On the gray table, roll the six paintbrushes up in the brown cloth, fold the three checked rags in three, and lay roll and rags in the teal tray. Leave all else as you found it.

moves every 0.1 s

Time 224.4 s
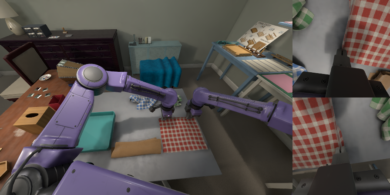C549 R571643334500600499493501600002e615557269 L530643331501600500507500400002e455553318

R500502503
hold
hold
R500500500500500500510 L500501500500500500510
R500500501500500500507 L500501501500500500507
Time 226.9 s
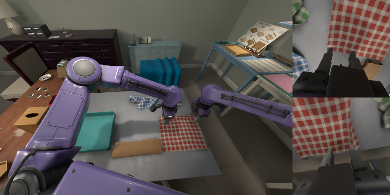C549 R575632326500600500493500600043e621552260 L530632323500600500506500400044e453545316

R502499496
hold
R500500499
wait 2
R500501497 L500502497
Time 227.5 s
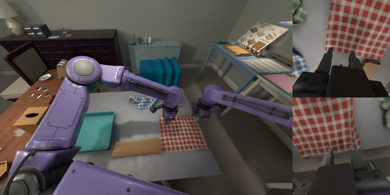C549 R575631325500600500493500600043e621552259 L530631322500600500506500400044e453545316

R501503493 L501504493
R501506488500501500500 L501506488
R502508484 L501508484
R502510479 L501510480500501500500
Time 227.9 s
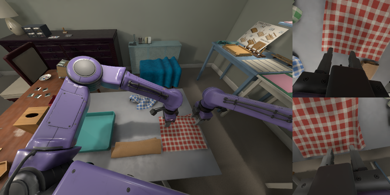C549 R576633322500600500494500600043e623553257 L531633319500600500506500400044e454545315

R503512475500501500500 L502512477
R503514473500502500500 L502513475500502499500e507503500
R503514472 L502514474e507504500
R502513475 L501513476e507504500
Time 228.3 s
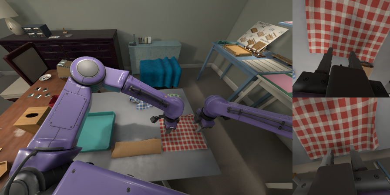C549 R577638313500600500496500600043e627555251 L531638311500600500504500400044e456545315

R502511478500501500500 L501511480500501500500
R502509483 L501508485
R501507488 L501506489
R500506493 L501506493
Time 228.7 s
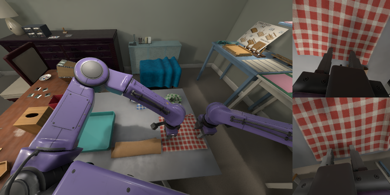C549 R578641306500600501496499600043e629557247 L532641305500600500504500400044e459545315

R500507497 L500507497
R500507499 L500508499
R500507500 L500507500
R500505500 L500505500
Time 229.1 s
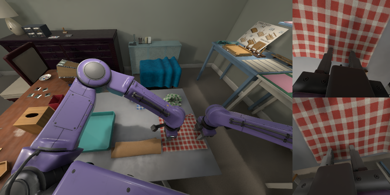C549 R578644305500600500496500600043e629557247 L532644304500600500504500400044e460546315

R500503500 L500503500
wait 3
R500501500
R500502500 L500502500
R500503500 L500503500
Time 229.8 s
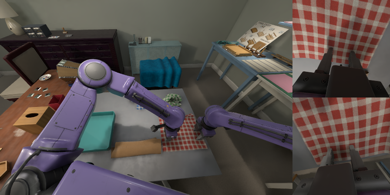C549 R578645306500600500496500600043e629558247 L532645304500600500504500400044e461547315

R500503500 L500504500
R500503500500500500495 L500504500500500500494
hold
hold
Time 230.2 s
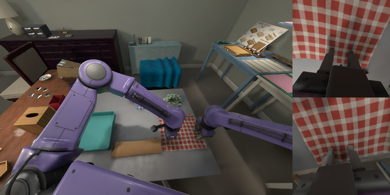C549 R578645306500600500496500600038e629558248 L532645304500600500504500400038e461547315

L499503501
R500503501500501501495 L499503501500500500495
hold
hold
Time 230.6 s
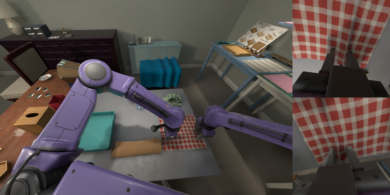C549 R578645306500600500497500600034e629558248 L532645304500600500504500400033e461547315

R500502500500500500500
R500502500500500500495 L500503501500500500495
R500503500
hold
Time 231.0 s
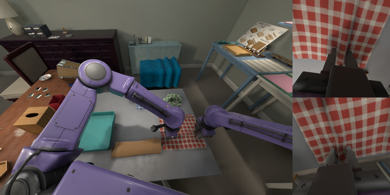C549 R578645306500600500497500600029e629558248 L532645304500600500504500400028e461547315

hold
R500503501500500500495 L500503500500500500495
hold
hold
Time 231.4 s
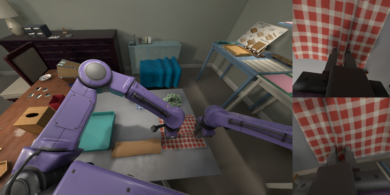C549 R578645306500600500497500600024e629558248 L532645304500600500504500400023e461547315

hold
R500503500500500500495 L500503501500500500495
hold
hold
hold
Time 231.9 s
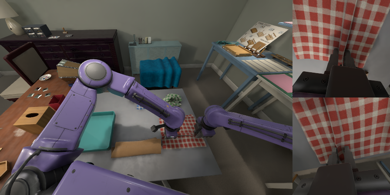C549 R578645306501600500497500600019e629557248 L532645304500600500504500400019e461547315

R501503500500500501495 L500503501500500500495
hold
hold
hold
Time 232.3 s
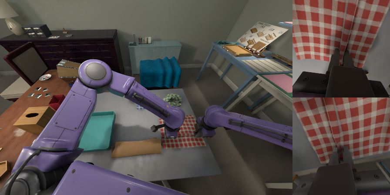C549 R578645306500600501497499600014e629558248 L532645304500600500504500400014e461547315

R500503501499500500495 L499504501500500500496
hold
L499503501
hold
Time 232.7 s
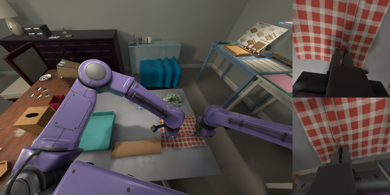C549 R578645306500600500497500600009e629557248 L532645304500600500504500400012e461547315

R501503500500500500497 L500503501500500500494
L500503500500500500494
R501503500 L500504500
hold
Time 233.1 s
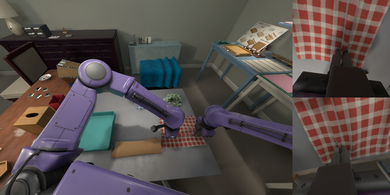C549 R578645306500600500497500600006e629557248 L532645304501600500504500400009e461547315

L500503501500500500495
R501503500500500500490
hold
R501503500
hold
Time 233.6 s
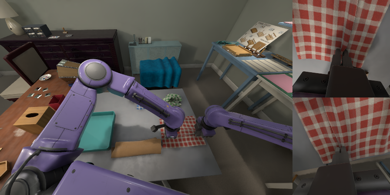C549 R578645306500600501497499600003e629558248 L532645304501600500504500400009e461547315

L499504500
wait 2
R501501500 L499501501
R501497501 L499497502
R501491502 L499491503
R501485504 L499486504
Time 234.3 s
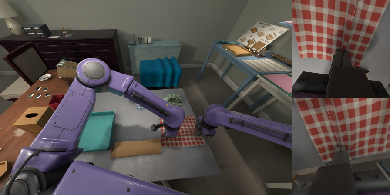C549 R578643306500600500497500600003e629557247 L532643304501600500504500400007e460546315

R500479504 L499479504
R500476505500499500500 L499475505500500501500
R500473505 L498473505499500501500e491490498
R500473506499499500500 L498473506e490491498
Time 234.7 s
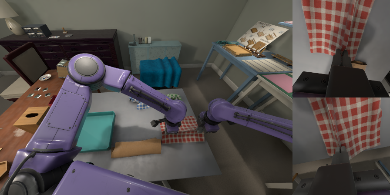C549 R578634308499600500496500600003e629554246 L532634306500600500504500400006e458542314

R500473506 L498473505e490491498
R500473506 L498473506
R500472506 L499472506
R500473506 L499473506
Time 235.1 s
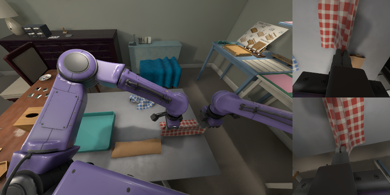C549 R578625310500600500496500600003e628550246 L531625308500600500504500400006e454538312

R499473506500499499500e497492500 L498473506500499501500
R499473507 L498473505
R499473507 L498472505
R499473507500499500500 L498473505500499500500e492491496
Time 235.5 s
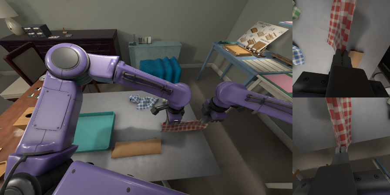C549 R577615312500600500495500600003e626547246 L531615310499600500504500400006e452534310

R499473507 L498473506e492492496
R499473507 L498473506e493492496
R499473507 L498473506e494491495
R499473507500499500500 L498473505e495491494
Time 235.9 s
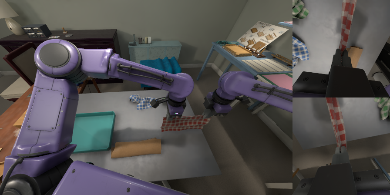C549 R576606315500600500494500600003e625543246 L530606312500600500505500400006e449531309

R500476506 L498476505500499500500e496492495
R499479506 L498479505e497494495
R500484504 L499484504
R500489503 L499489503
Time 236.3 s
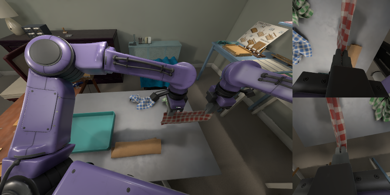C549 R576598316499600500493500600003e623540246 L530598314500600500506500400006e448529307

R500494502500500499500 L499493502
hold
hold
hold
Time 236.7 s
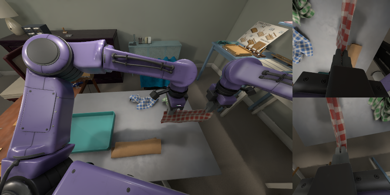C549 R576597317500600500493500600003e622539247 L530597314500600500506500400006e447528307

hold
hold
hold
hold
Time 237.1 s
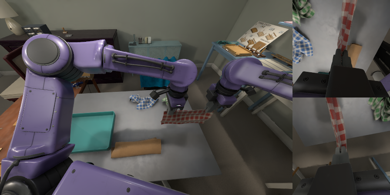C549 R576597317500600500493500600003e622539247 L530597314500600500506500400006e447528307

hold
L500501499
hold
hold
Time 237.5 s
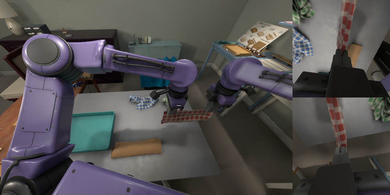C549 R576597317500600500494500600003e622539247 L530597314500600500506500400006e447528307

hold
hold
R501500500
hold
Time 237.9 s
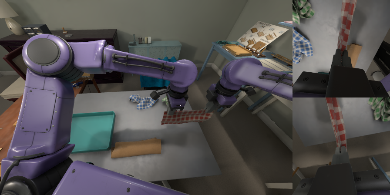C549 R576597317500600500494500600003e622539247 L530597314500600500506500400006e447528307

hold
hold
hold
R500502500 L499502500
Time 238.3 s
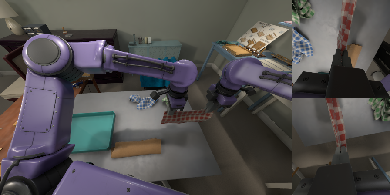C549 R576597317500600500494500600003e622539247 L530597314500600500506500400006e447528307

R500505500 L499505500
R500509501 L499509501
R500512502 L500512501
R501516503 L500515502500499501500
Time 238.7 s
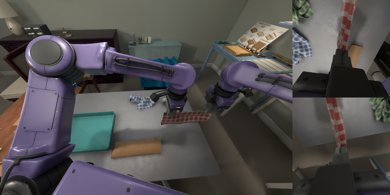C549 R576600317500600499494501600003e622539247 L530600314500600500506500400006e448529307

R501518503 L500518503
R500519505 L499519505
R500519507 L499519507e501511508
R500518510 L498518510
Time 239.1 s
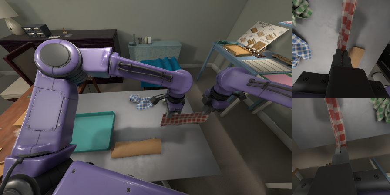C549 R576607319500600499493501600003e622541250 L530607316499600499507500400006e449531309

R499517512 L498517513
R499516514 L498516514
R499515514 L499516514
R500515514e497509513 L499515514
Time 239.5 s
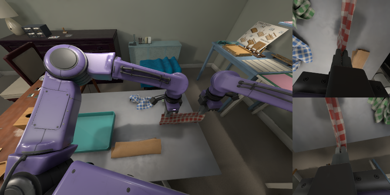C549 R576613324500600499494501600003e621543254 L530613320499600499507499400006e449535311

R500515514 L499515515
R500515515 L498515515
R500515515 L498515515
R499514515 L498515516
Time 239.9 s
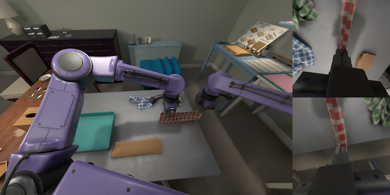C549 R575618329500600499494501600003e619546259 L529618325499600499507499400006e450538313

R499514515 L498514516
R499514516 L498514516
R500514516 L499514516e500513506
R500513516 L499514516
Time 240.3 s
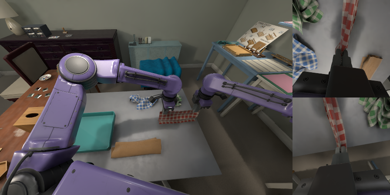C549 R575623334500600499494501600003e617548264 L529623331499600499507499400006e451542315

R500513515 L498513516
R499512514 L498512515
R499510512 L498510512
R500508509 L499508510
